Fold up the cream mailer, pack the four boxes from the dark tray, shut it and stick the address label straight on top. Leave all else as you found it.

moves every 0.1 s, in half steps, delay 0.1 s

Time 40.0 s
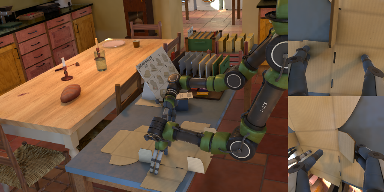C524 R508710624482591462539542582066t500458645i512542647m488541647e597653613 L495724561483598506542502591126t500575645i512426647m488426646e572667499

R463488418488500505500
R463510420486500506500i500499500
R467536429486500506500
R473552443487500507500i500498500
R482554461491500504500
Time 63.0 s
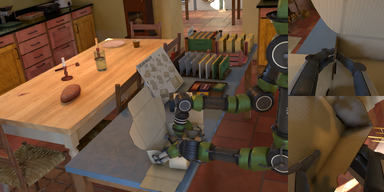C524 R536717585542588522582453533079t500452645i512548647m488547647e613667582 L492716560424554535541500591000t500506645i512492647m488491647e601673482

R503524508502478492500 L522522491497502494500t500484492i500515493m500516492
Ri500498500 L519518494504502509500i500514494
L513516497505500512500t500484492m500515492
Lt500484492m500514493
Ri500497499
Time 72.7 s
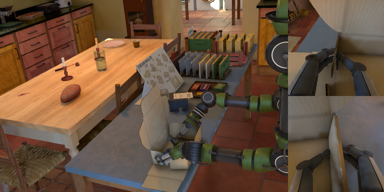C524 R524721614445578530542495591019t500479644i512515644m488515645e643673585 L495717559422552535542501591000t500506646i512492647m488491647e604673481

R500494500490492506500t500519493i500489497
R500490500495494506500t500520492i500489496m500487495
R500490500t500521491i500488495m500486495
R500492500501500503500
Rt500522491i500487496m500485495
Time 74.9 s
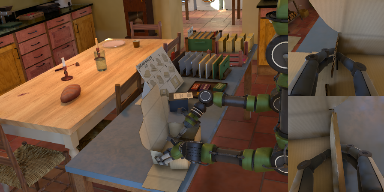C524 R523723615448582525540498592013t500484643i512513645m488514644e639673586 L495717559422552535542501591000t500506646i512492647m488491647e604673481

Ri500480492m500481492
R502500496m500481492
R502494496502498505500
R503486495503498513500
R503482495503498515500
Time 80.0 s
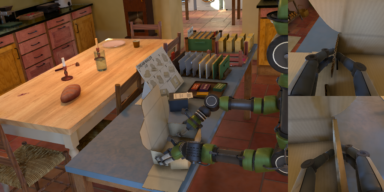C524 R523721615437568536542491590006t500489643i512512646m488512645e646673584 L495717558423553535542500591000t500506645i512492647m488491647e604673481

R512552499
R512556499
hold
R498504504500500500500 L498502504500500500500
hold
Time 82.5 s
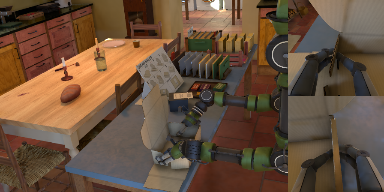C524 R523721617442578525538498593004t500491642i512511645m488512646e641673586 L495718559424555534542501591000t500506645i512492647m488491647e604673481

R505502494500500504500t500519489i500480491m500479490
R504500493500500504500
R503498495t500519490
Ri500480491
R500500496500498500500
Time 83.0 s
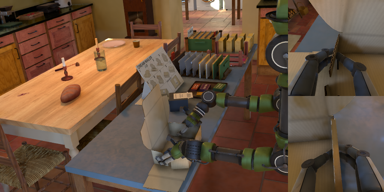C524 R523721616440576526538498592003t500491642i512511645m488511645e643673585 L496718559424555534542501591000t500505645i512492647m488490647e604673481

hold
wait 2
R505500496501500503500t500515492i500483493m500482491
R509502496503500508500t500513494i500485494m500484493
R509506496505500516500t500511495i500487495m500486493
R509510496507500522500t500509496i500488495m500487494
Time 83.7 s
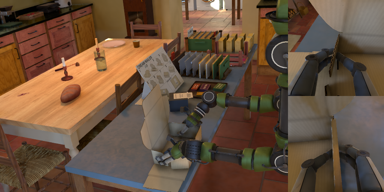C524 R524721616438574527538498592003t500491642i512511646m488511645e645673584 L496718559424555534542501591000t500505645i512492647m488490647e604673481

R506518497509500522500i500489496m500488495
R506524497510500523500t500508497m500489495
R507530495510498523500m500491497
R507536495i500490496
R507540495503498520500m500492497
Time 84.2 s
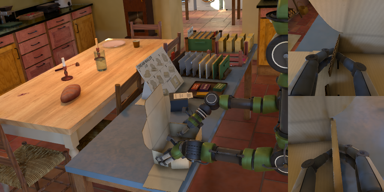C524 R523720616434569531538495592004t500489643i512511646m488510645e646673584 L496718559424556534542501591000t500505645i512492647m488490647e604673481

R508544493t500509496m500493497
hold
R510546494
Ri500490496
hold
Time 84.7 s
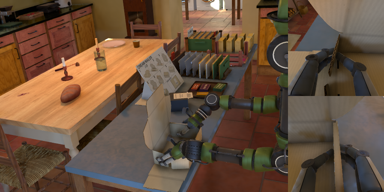C524 R523720616433567531536493593005t500489643i512512646m488511645e646673584 L496718558425556534542500591000t500505645i512492647m488490647e604673481

hold
R512550495t500504498i500495498m500496499
R512554495t500500501i500499500m500499500
R512558495t500498500i500501500m500501500
R512562495i500501500m500501500
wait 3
R514538494t500494501i500507500m500507500 L499506502495494484500t500493497i500505499m500510496
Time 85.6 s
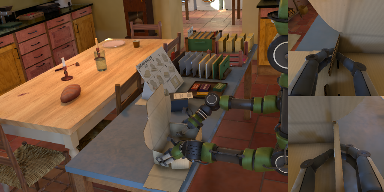C524 R523720616432566531536493593009t500487643i512514647m488513646e646673584 L496718558425556535542500591000t500505645i512492647m488490647e604673481

R516512495t500492501i500508499m500509500 L498494504490490472500t500501500i500501500m500501500
R514484494487504507500t500493502i500507500 L501470503487490469500t500502500i500499500m500499500
R514456491482500500500t500495501i500503500m500504501 L504446500486494470500t500502500i500497500m500498500
R510430494488494492500 L508422497488496471500t500503500i500495500m500497499
R515426497487494477500 L512416490488498471500t500509500i500492500m500493499
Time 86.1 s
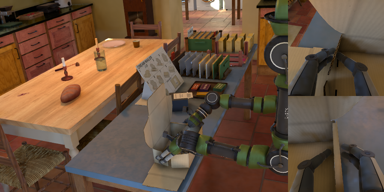C524 R524716616435572527538500592025t500479645i512521646m488521646e647673583 L496713559435571527538500593003t500508645i512490647m488487648e600673483

R518434496487496469500 L511424474491502469500t500519499i500485499m500485499
R516442495485498463500 L509442457494504463500t500523500i500479500m500479500
R514446491484500460500 L506462440501508460500t500525500i500476500m500475500
R508450484483500462500 L505478426503510459500m500484500
R498464461482498466500 L505490421504510462500m500492500
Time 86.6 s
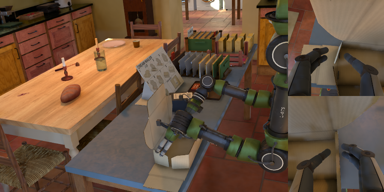C524 R528703614455588516536501593026t500478645i512521646m488521647e636672588 L499700551456586525539494592055t500536646i512466647m488463647e592673486

R483478437480496474500 L504494428504510466500
R474494424481496481500 L503498450503506477500
R472502427483496489500
R481504450
R492502476495498497500
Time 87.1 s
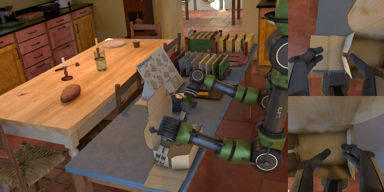C524 R524700601470595503534508594026t500478645i512521646m488521647e626670590 L500699539475592529542484589066t500542645i512460647m488459647e587672487

L502498501500500500500
hold
hold
L503500499
hold
hold
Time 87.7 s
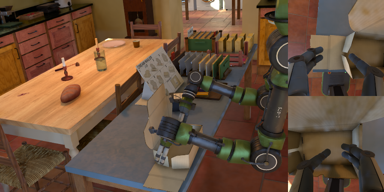C524 R523700599470596502534509594026t500478645i512521646m488521647e626670590 L500699539475592529542484589066t500542645i512460647m488459647e587672487

L505498498
hold
hold
hold
R503520499t500502500i500498500m500497500
R503544499m500497499 L504498497497500501500
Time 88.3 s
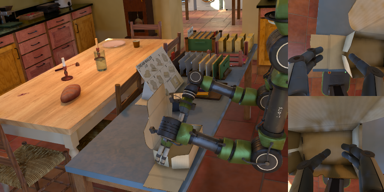C524 R523701599470596502534509594026t500478645i512521646m488521647e626670590 L500699539475592529542484589066t500542645i512460647m488459647e588672486

R503574499t500510497i500492498m500491498 L512496495486498502500
R503588499t500502500i500499500m500498500 L522494491470494501500
R504590500499502502500t500508497i500493498m500493498 L529492488461490502500
R504580500t500497502i500501501m500502501 L531490484456488502500
R503564499 L532490483456488502500
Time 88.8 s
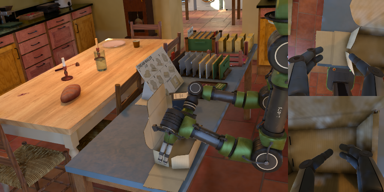C524 R524719599470595502534509593012t500486643i512515645m488514645e629671589 L504698537473596508538503593066t500542645i512460647m488459647e589672487

R501548498 L531492484456490502500
R501528498 L530502486458490503500
Rm500503502 L527518487461490502500
Rm500505504 L518548491472492501500
Rm500506505 L510572503484496501500
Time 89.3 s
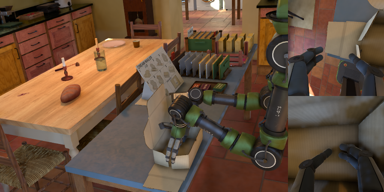C524 R523723599470595502535509593017t500481646i512517646m488514643e628671589 L510700533472593477530531590066t500542645i512460647m488459647e590672489

R503518495m500507506 L506566528
Rm500508506 L507544551
Rm500509506 L512518569
Rm500510507 L521508574
Rm500511507 L535502568
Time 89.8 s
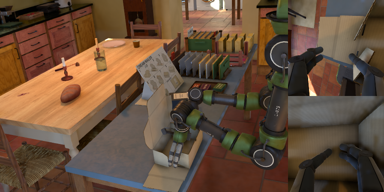C524 R523723599470595502535508593017t500481646i512517646m488514644e628671589 L512709543472592474530534589066t500542645i512460647m488459647e589672491

Rm500512507 L549500557
Rm500513507 L561500543
Rm500514507 L560498528
Rm500515507 L522490509t500501500
L477478493
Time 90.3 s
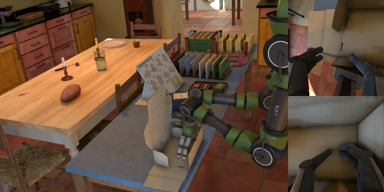C524 R523722599470595502535509593017t500481646i512517646m488514645e628671589 L523709552471592474530534589066t500542645i512460647m488459647e592672491

Rm500516507 L452452480
Rm500517507 L448432475501500503500
L446434470506500514500
Rm500518507 L437452465511500526500
Rm500519507 L434476462513500536500
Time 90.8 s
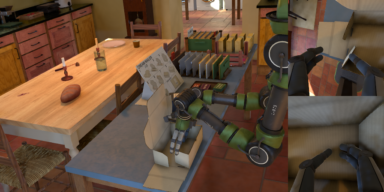C524 R523722599470595502535509593017t500481646i512517646m488515645e628671589 L512697547465591478528533590066t500543645i512460647m488459647e588672492

Rm500520507 L432492462516500540500
Rm500520507 L432508465516500542500
R503524499m500521507 L437524470516500540500
L455552479511500531500
Rm500522507 L477576493506500519500
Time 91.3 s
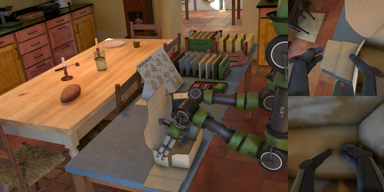C524 R523722599470595502535509593018t500481646i512517646m488516646e628671589 L497699540441580488519529594066t500543645i512460647m488459647e596673485

L505574516
Rm500523507 L525552540
Rm500523506 L535526559
L532512568
Rm500524506 L520504575
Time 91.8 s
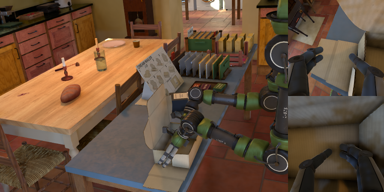C524 R523722599470595502535509593018t500481646i512517646m488516646e628671589 L501710548438578488518528594066t500542645i512460647m488459647e599673484

L504502579
Rm500525506 L486500576
L475498561t500499500
Rm500526506 L489490521
L510478480
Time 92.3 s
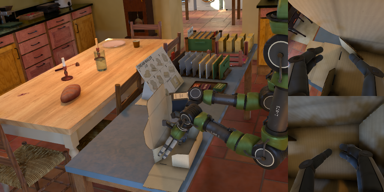C524 R523722599470595502535509593018t500481646i512517646m488516646e628671589 L500709561438578488518529594066t500542645i512460647m488459647e592672491

Rm500527506 L521452455
L515432449502500496500
Rm500528506 L504432453507504486500t500501500
L495450453514506473500
Rm500528505 L492472455519510467500
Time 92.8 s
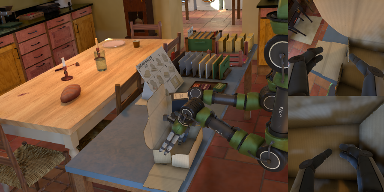C524 R523722599470595502535509593018t500481646i512517646m488516646e628671589 L503698551443582493521523595066t500542645i512460647m488459647e595673487

Rm500529505 L488488458521510464500
L489496461522510462500
L488498462522510462500
Rm500529506 L488498462524510463500
L488498462524512463500
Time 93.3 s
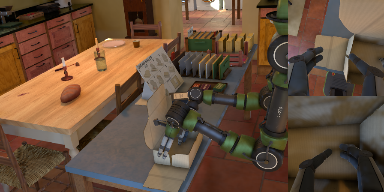C524 R523722599470595502535509593019t500481646i512517646m488517646e628671589 L501696542469594512532499595066t500542645i512460647m488459647e588672488

L488498462522512462500
L487500464522512462500
L487502464522510462500
L486504461522510462500
L484514456521510464500
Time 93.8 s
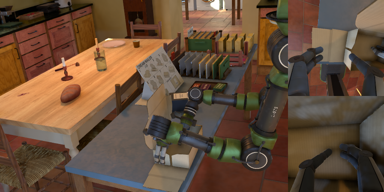C524 R523722598470595502535509593019t500481646i512517646m488517646e628671589 L499696534498595530536473589066t500542645i512460647m488459647e576670488

L484532453520510465500
L484562453516508474500
L483590455
L484608460503502495500
L487610469
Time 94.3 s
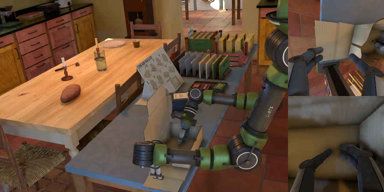C524 R523722598470595502535509593019t500481646i512517646m488517646e628671589 L496710524516590540535457584066t500542645i512460647m488459647e567667485

L493596483
L500576500
L506546519
L511520531
L512492529
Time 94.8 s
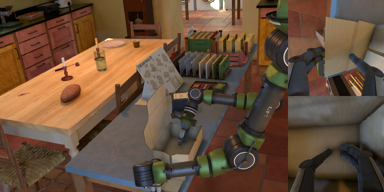C524 R523722598470595502535509593019t500481646i512517646m488517646e628671589 L496725524516590539535457584066t500542645i512460647m488459647e565666485

L508470520
L509452518
L512440524501500503500
L517428532504500509500
L519418537506500514500i500500499
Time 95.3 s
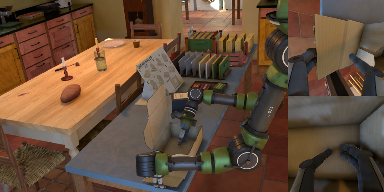C524 R523722598470595502535509593019t500481646i512517646m488517646e628671589 L498715529514591540535458584067t500542645i512458647m488458647e570668486

L522414541508500520500m500501499
L526416545509500522500
L530422551510500523500i500502500
L531428559510500521500i500503500
L533436567509500518500
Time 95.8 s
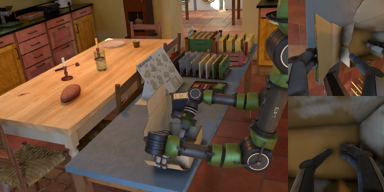C524 R523722598470595502535509593019t500481646i512517646m488517646e628671589 L503697539499589545542459581067t500542645i512457646m488459646e580671486

L534444574508500515500i500503500
L535454581509502509500i500503500
L533464580510502503500i500503500
L523478559i500503500
L513490531
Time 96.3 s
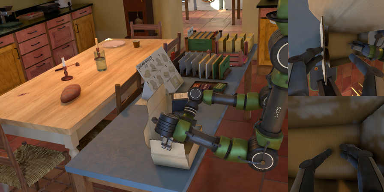C524 R523722598470595502535509593019t500481646i512517646m488517646e628671589 L510688555494586551545457578067t500542645i512459646m488459646e584672488

Lm500500501
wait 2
Lm500501500
hold
L497502505
hold
L497502505
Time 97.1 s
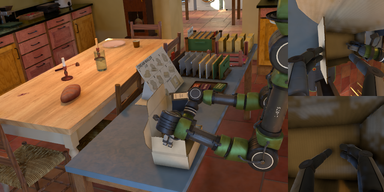C524 R523722598470595502535509593019t500481646i512517646m488517646e628671589 L511687556494586551545457578066t500542645i512460646m488459647e584672488

hold
Li500501500
hold
Li500500501
L510500525508504497500
L522502554517506493500
L529514574525508486500
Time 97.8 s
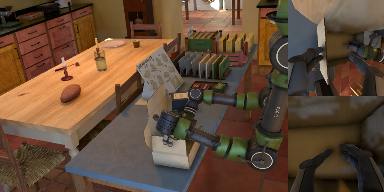C524 R523722598470595502535509593019t500481646i512517646m488517646e628671589 L512687560496584555546453575066t500542645i512460647m488459647e584671489

L529530575528508481500
L521548565524508476500i500499499
L513558549516506474500
L501526516503502490500m500503500
L493476478492496512500m500502500
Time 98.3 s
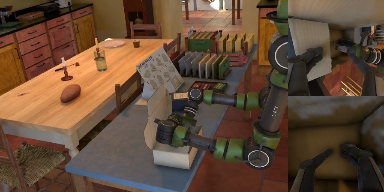C524 R523722599470595502535509593019t500481646i512517646m488517646e628671589 L516695572511575566541437566066t500542645i512459646m488459646e582671491

L479452440480492526500
L468460414474490525500
L448482401481494519500m500498500
L431496399495502513500
L414506401514510507500
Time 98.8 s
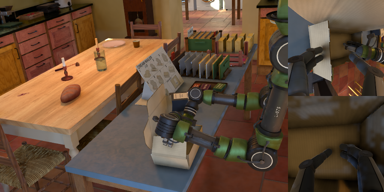C524 R523722599470595502535509593019t500481646i512517646m488517646e628671589 L508688554495583556547452574066t500542645i512459646m488460646e583671488

L402510407529516506500
L406518398530510507500
L415526386523500512500
L437532386511490513500
L455532400503486511500
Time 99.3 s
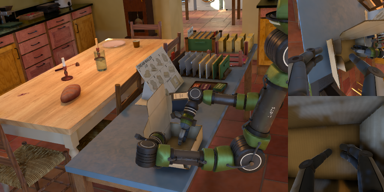C524 R523722598470595502535509593019t500481646i512517646m488517646e628671589 L489692531493571570553443562066t500542645i512459646m488459646e569668483

L475524435500488509500
L487512469
hold
hold
L501500503498500499500
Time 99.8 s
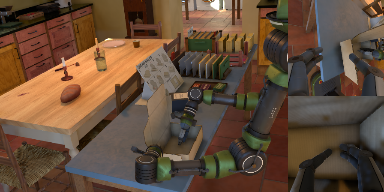C524 R523722598470595502535509593019t500481646i512517646m488517646e628671589 L485695522487570570552445565066t500542645i512459646m488459646e569668480

hold
L500502504t500499500i500501500m500501500
L503522513504504497500t500496500i500503500m500503500
L503548524507508495500t500499500i500501500m500501500
L507558539509512491500
L511552553510514489500
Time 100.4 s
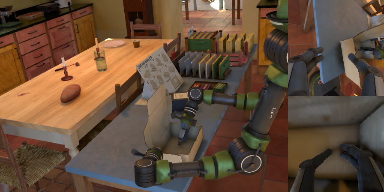C524 R523722598470595502535509593019t500481646i512517646m488517646e628671589 L486701525492568573553441561063t500541645i512460646m488461646e567667481

L517526563507516490500
L522502567505514491500
L523484568504512493500
L527480570
L529482571
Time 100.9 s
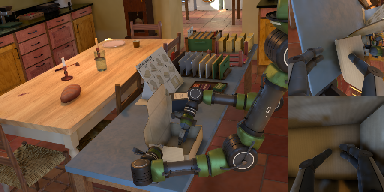C524 R523722598470595502535509593019t500481646i512517646m488517646e628671589 L491703539503565576555435553064t500541645i512460646m488461646e564666485

L530488572
L531496570501498498500
L531506570500496500500
L529516567497494501500
L528524564491492504500
